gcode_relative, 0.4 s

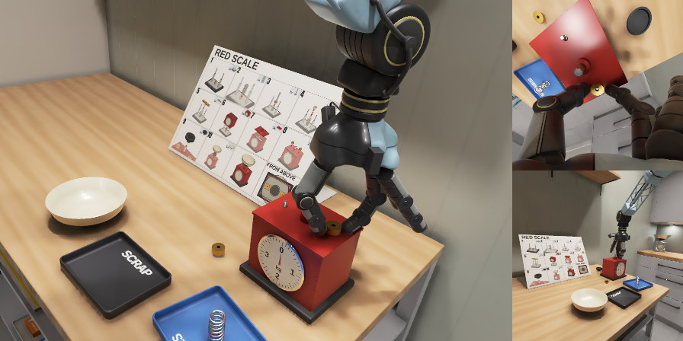R 602 -516 155, 0 1 -100, 52 -85 -1, 25, tips 0 -25 176, 30 122 159, 0 23 178, -30 122 159. Camera 72 -541 514, 84 25 -49, 34 -94 9

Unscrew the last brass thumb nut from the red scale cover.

G91 G1 X-0.3 Y0.1 Z-0.2 A0.1 B0.0 C3.6 S4.1
M100 (thumb) 0.0 7.9 -4.4
M100 (index) 0.0 -7.7 6.7
M100 (middle) 0.0 -15.1 -6.8
M100 (ring) 0.0 -6.3 5.1
